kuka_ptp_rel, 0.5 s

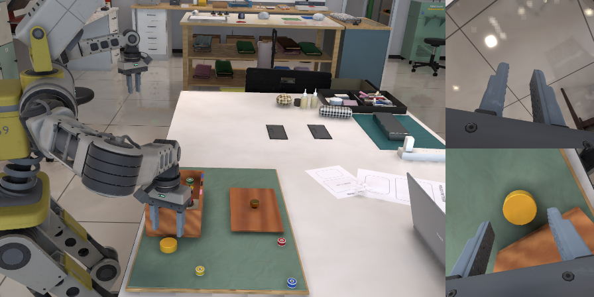R joints 105 72 -126 135 -103 72 16, 294 -265 75, 0 0 -100, -74 67 0, 60. L joints 114 92 -104 92 90 -100 -66, 343 541 204, 0 0 -100, -91 -42 0, 25. Torso joints 358. Base. Camera 110 -1136 693, 32 85 -41, 94 -34 3

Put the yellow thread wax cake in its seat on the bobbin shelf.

R: PTP_REL {A1 -9.89, A2 -1.98, A3 2.42, A4 -3.10, A5 -6.41, A6 -3.73, A7 1.51}
L: PTP_REL {A1 0.13, A2 -0.05, A3 0.15, A4 -0.06, A5 0.02, A6 -0.27, A7 -0.01}
SET_torso({t1 -1.6})
